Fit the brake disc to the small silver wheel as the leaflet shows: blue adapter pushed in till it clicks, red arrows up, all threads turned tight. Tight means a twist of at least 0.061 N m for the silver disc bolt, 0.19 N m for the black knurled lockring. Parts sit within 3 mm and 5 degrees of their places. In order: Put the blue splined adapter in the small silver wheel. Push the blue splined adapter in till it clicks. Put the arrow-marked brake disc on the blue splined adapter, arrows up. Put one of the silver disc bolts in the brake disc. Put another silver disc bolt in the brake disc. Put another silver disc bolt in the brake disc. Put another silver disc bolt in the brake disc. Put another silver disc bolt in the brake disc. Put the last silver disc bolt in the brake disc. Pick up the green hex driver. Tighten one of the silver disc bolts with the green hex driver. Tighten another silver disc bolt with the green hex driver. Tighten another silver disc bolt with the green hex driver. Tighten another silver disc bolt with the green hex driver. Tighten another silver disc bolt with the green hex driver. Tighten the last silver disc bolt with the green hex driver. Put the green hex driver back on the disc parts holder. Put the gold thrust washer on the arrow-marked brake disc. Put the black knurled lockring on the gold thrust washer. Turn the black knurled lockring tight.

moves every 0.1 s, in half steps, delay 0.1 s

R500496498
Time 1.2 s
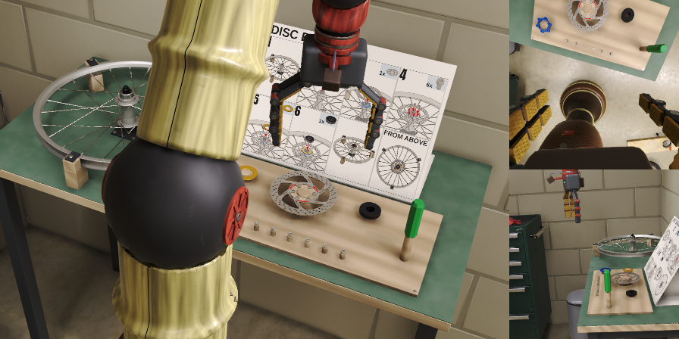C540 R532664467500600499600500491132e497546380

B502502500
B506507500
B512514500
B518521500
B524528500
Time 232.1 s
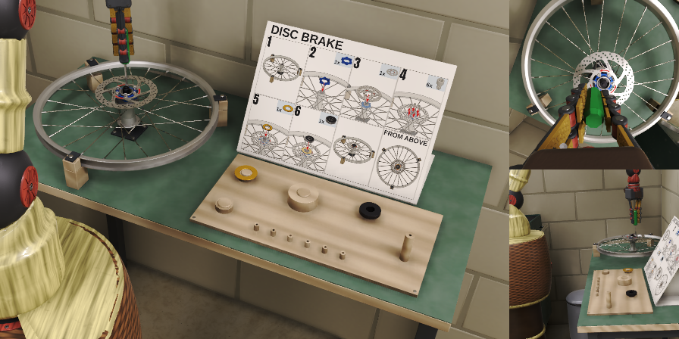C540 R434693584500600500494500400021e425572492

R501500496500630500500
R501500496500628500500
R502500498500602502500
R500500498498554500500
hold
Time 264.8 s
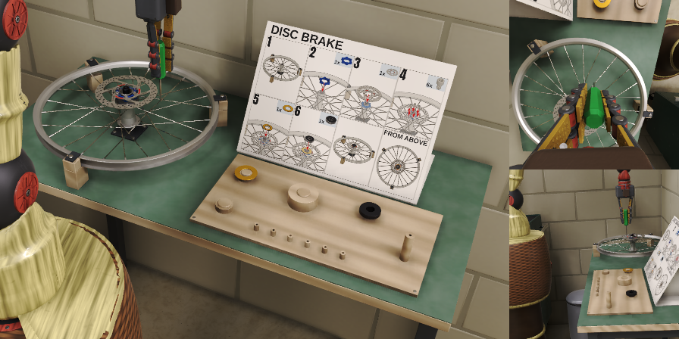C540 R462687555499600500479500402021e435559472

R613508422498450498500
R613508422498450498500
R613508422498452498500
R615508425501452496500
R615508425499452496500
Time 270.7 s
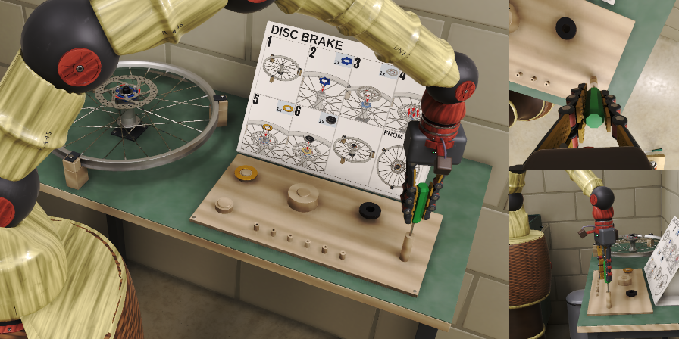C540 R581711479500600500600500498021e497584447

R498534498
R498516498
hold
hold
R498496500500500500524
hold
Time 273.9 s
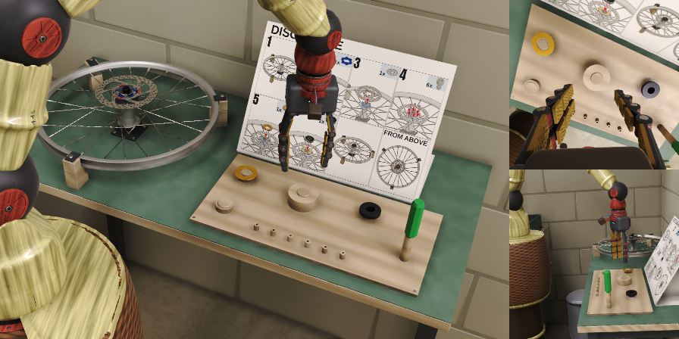C540 R527712519501600500600499505066e469571466

R400534572502496502500
R405534567502496502500
R419532558
R439532543502498500500
R465532524
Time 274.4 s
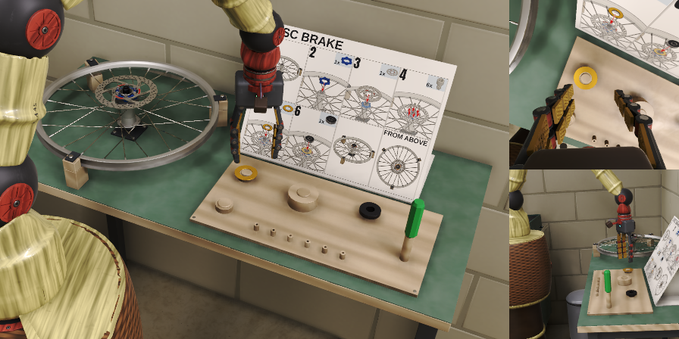C540 R506721534500600500600500507066e462574475

R486530509
R498516502
R498504498
Re508500514
hold
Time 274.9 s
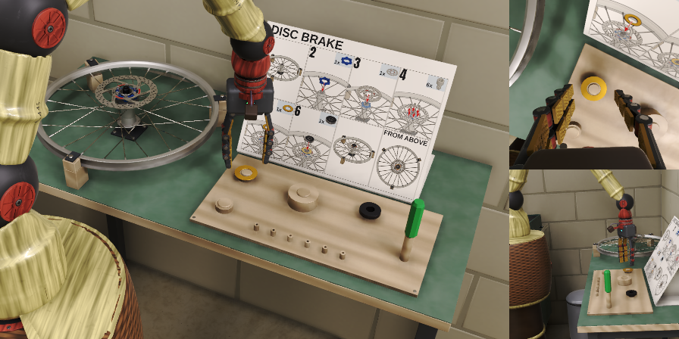C540 R503726536500600500600500507066e462578479

hold
hold
R498508498
R498518498
R498528500
R498528500
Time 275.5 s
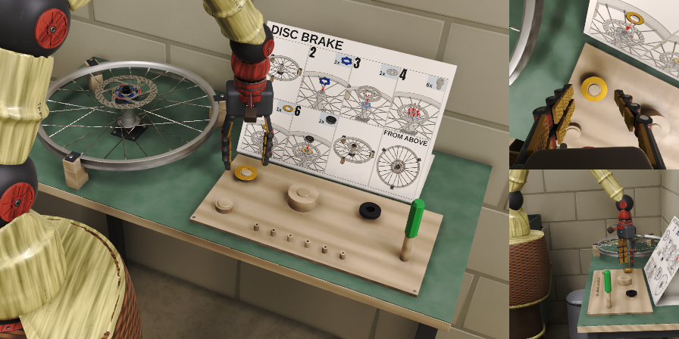C540 R503729536500600500600500507066e463580481

R498526500
R498518498
R498510498
hold
hold
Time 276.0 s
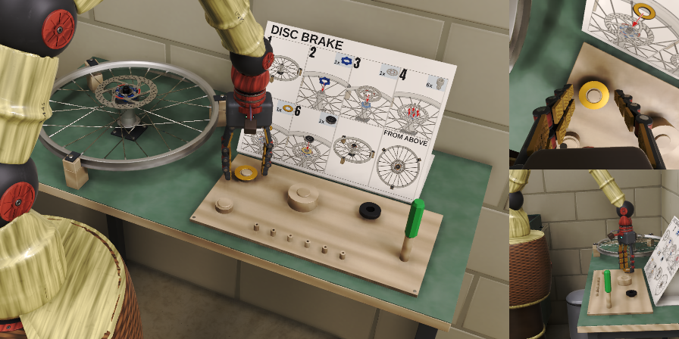C540 R503735536500600501600500507066e465583482

R498496498500500500472
hold
hold
hold
hold
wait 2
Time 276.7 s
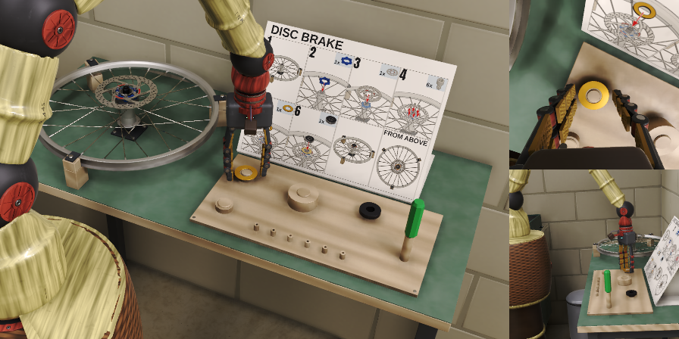C540 R503735536500600500600500507052e465583482

hold
hold
hold
hold
hold
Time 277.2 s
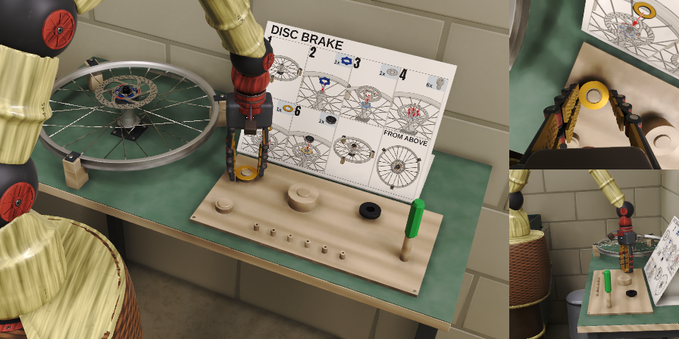C540 R503735536500600500600500507047e465583482

R498480500
R496462499
R494436501
R485422503
R466414518
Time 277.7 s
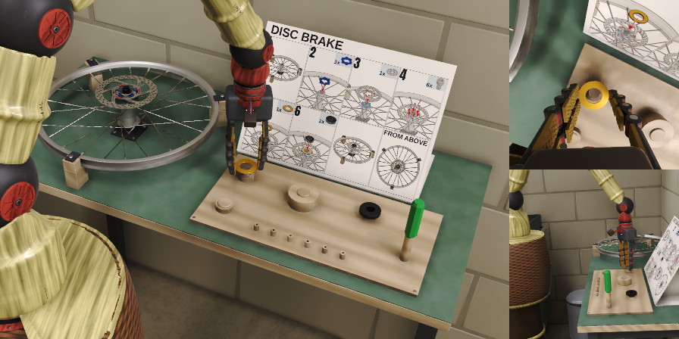C540 R503729536500600501600500507047e463579480

R442420534
R419438549
R403452558
R396466563
R394470563
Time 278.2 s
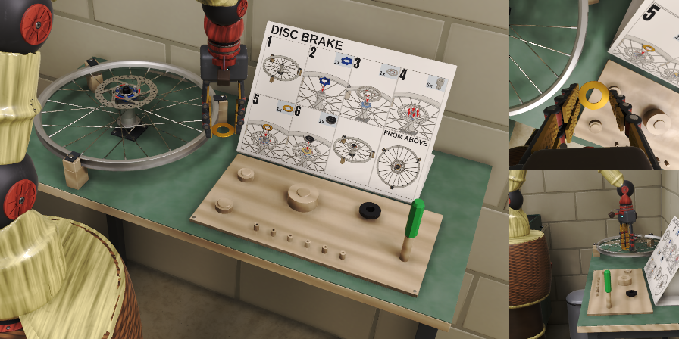C540 R488712546501600500600499507047e450569478

R392474561
R394474563
R394476565
R394478565
R394480563
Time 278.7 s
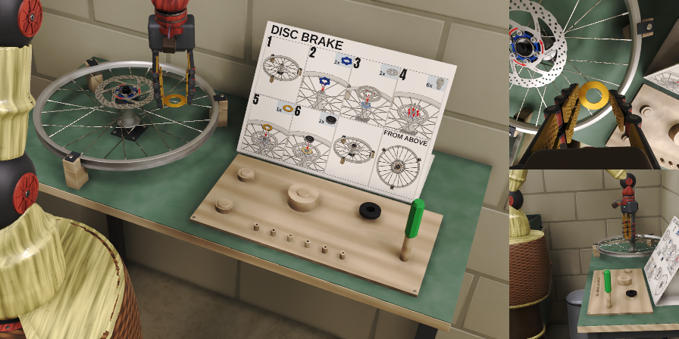C540 R458705564501600500600499507047e434569485

R398484562
R410494554
R428504543
R457514524
R482518511
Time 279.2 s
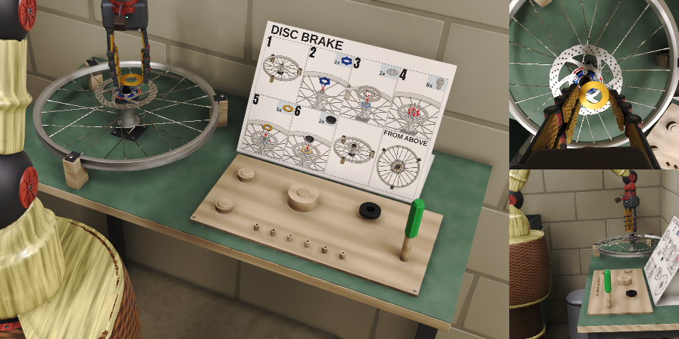C540 R437704577501600500600499507047e426572491

R498514500
R502504498
hold
hold
hold
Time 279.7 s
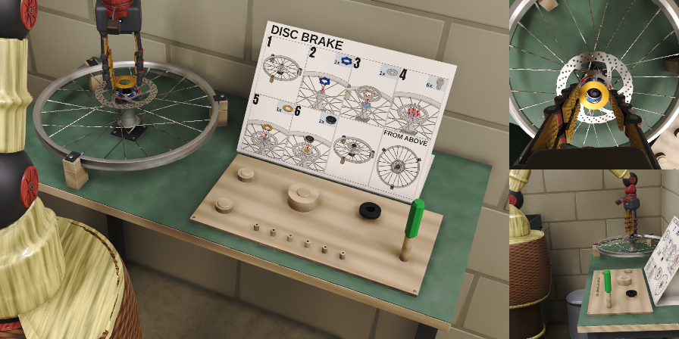C540 R434707579500600500600500507047e425574493

hold
R505496497
hold
hold
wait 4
R502506498
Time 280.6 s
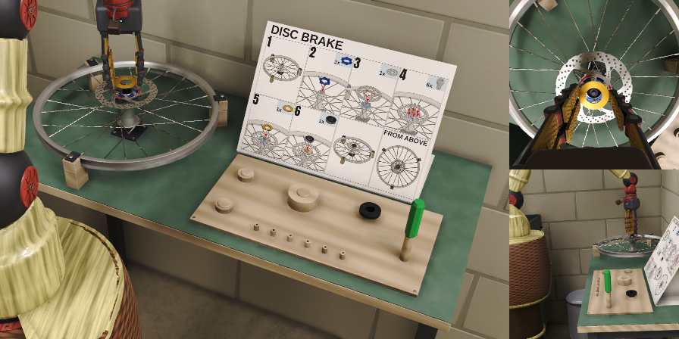C540 R435707579500600500600500507047e425574493

R502514498
R501518496
R501514496
R501510496
R503506496
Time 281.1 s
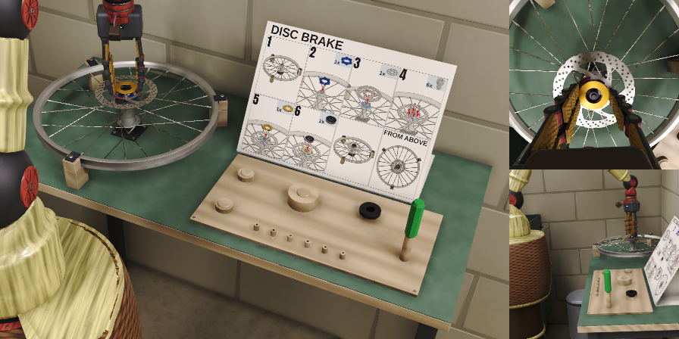C540 R435711578500600500600500507047e425576495

hold
R502498498
hold
hold
R500498498500500500513
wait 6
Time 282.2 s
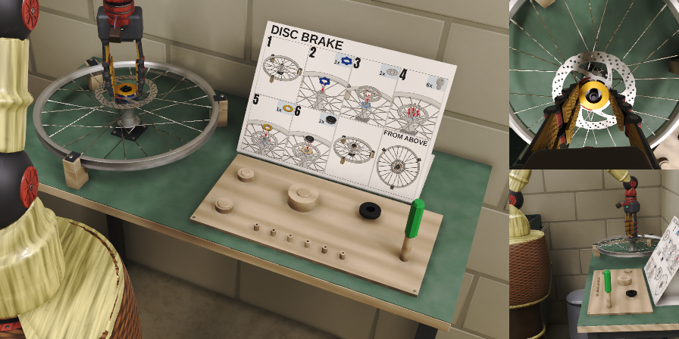C540 R435711578500600500600500508047e426576495

hold
hold
hold
hold
hold
hold
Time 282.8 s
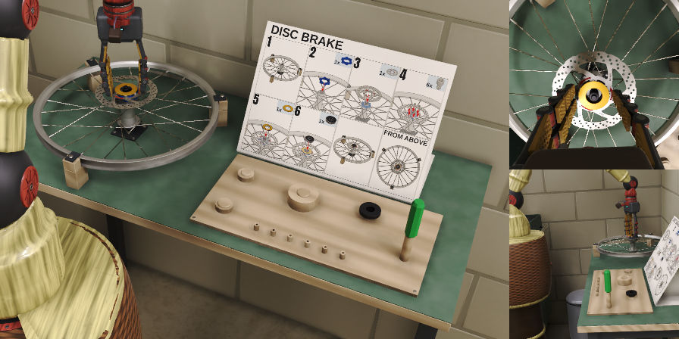C540 R435711578500600500600500507060e425576495

hold
R502480498
R507462493
R532452482
R562458463500502500500
R593474451
R609492442500504500500
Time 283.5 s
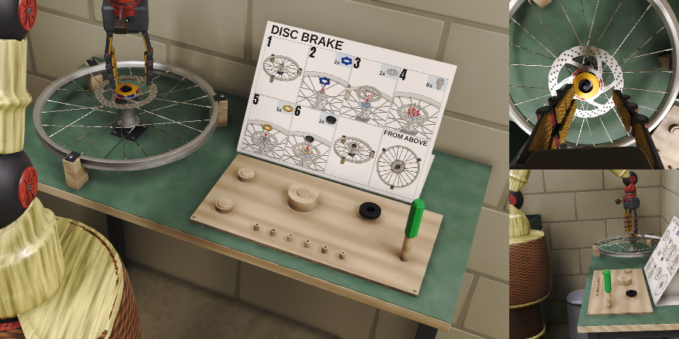C540 R440704575500600501600500507060e428571490

R617508435
R616512437498504500500
R616514437
R614514437498504498500
R615514435500504498500
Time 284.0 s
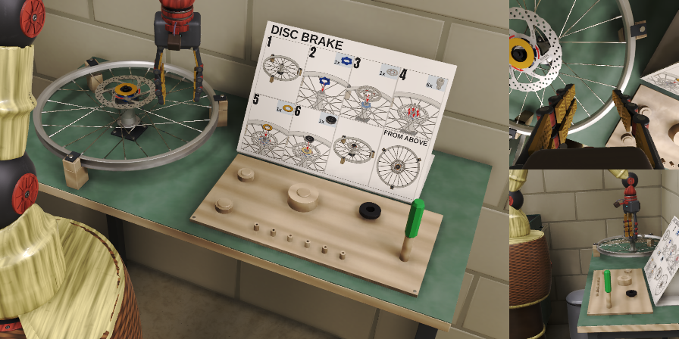C540 R469705561499600500600501504060e441569483

R615514435500504498500
R616514437
R614514437498504498500
R614514439
R612514436498504498500
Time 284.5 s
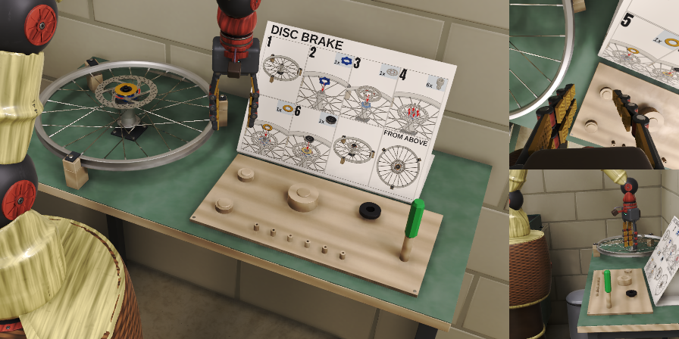C540 R499710545499600501600501501060e456571477

R614514437
R614514437500504498500
R614514439500504498500
R612514438498504498500
R612514436498504498500
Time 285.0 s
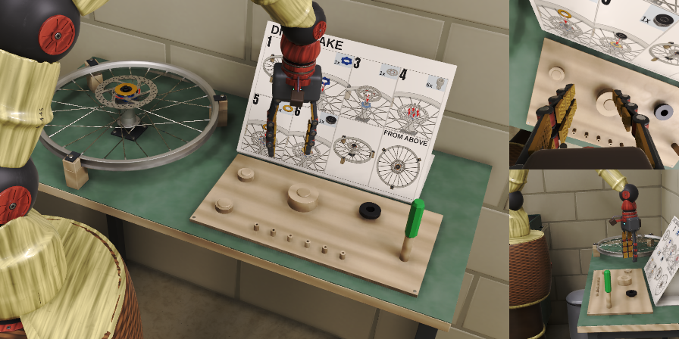C540 R528714529499600501600501498060e472576472

R612514436
R612512438501504496500
R607512441
R592516449
R573520459498502498500
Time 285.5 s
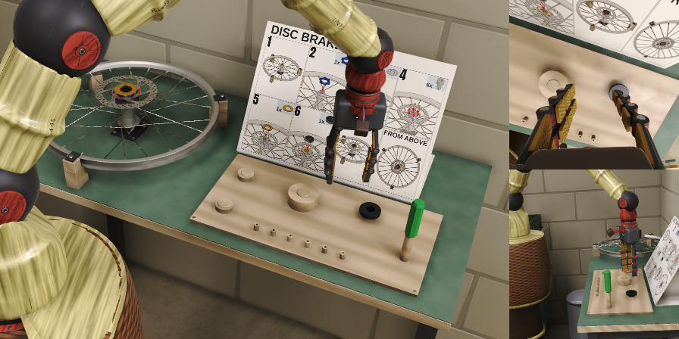C540 R557719514499600501600501495060e488585466

R541526475
R516526491
R500516498
hold
hold
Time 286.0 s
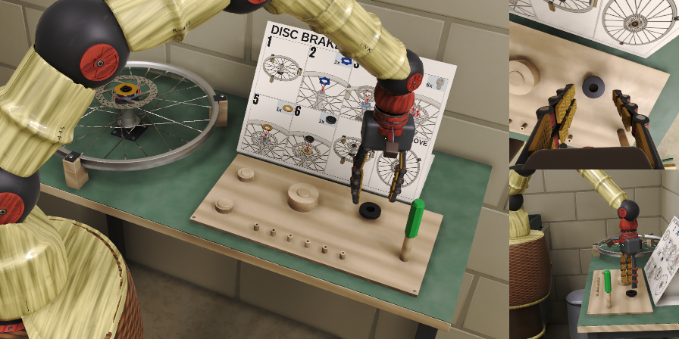C540 R568725509499600500600501494060e495592464

hold
hold
hold
hold
R494496501
hold
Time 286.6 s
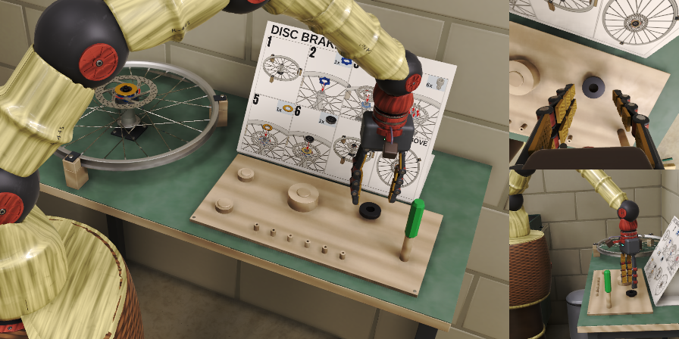C540 R567725509500600500600500494060e495592464

hold
hold
R498506498
R498518498
R498526498
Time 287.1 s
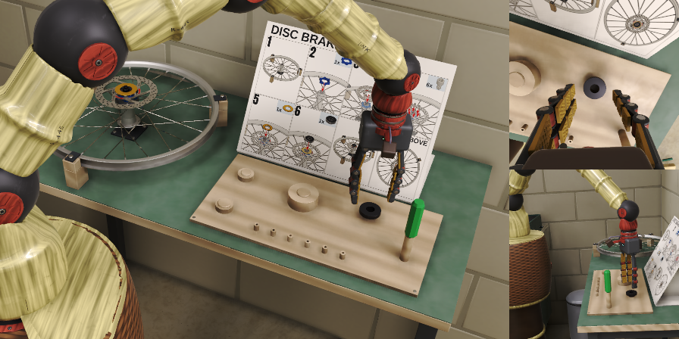C540 R567726509500600500600500494060e495592465

R500526500
R498524500
R496522497
R498512498
hold
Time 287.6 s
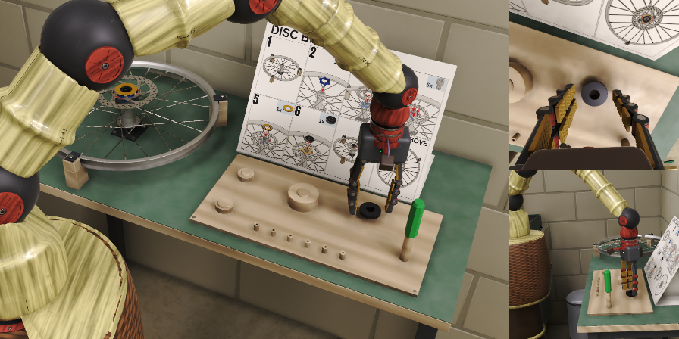C540 R567734509500600500600500494060e497598466

hold
R498494500500500500472
hold
hold
hold
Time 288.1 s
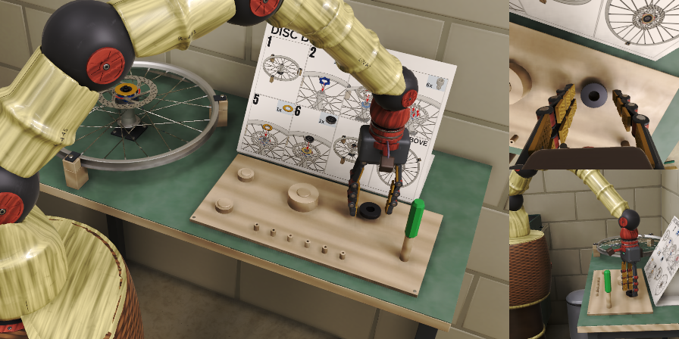C540 R567734509500600500600500494057e497598466

hold
R496496497
hold
hold
hold
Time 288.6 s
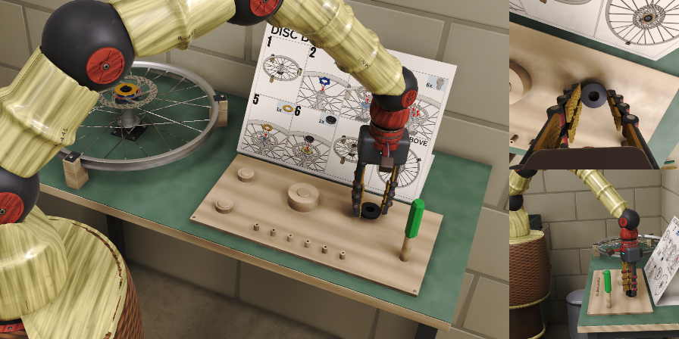C540 R567734509500600500600500494042e497598466

hold
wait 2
R498478498
R496458499
R489432504502494498500
R469422512500484500500
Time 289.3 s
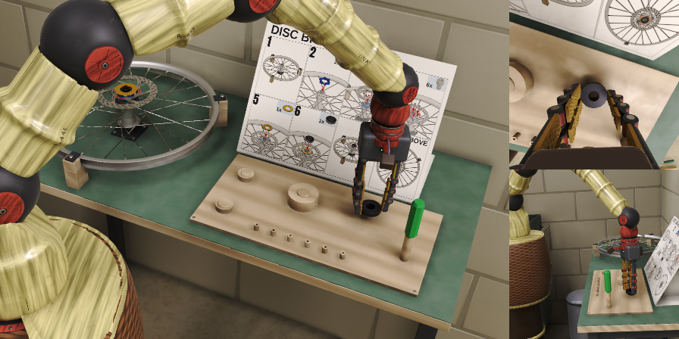C540 R567729509500600500600500494041e495593465

R437434530500464500500
R405456549498444502500
R385476559498432502500
R381476564500428500500
R380476562502428502500
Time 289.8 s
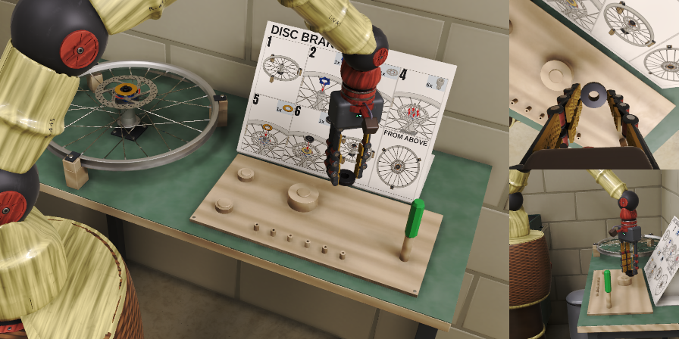C540 R550717518501600500596500529041e484582468

R380474560502428502500
R380474560500428502500
R380478562500426502500
R380476562500426502500
R380476562502428502500
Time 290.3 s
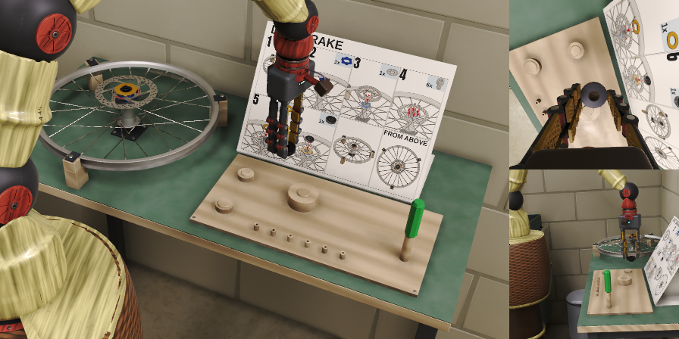C540 R520712534501600500559500581041e467574474

R380474562502428502500
R380476562502428502500
R380476562500428500500
R380476562500428500500
R379474564502428502500
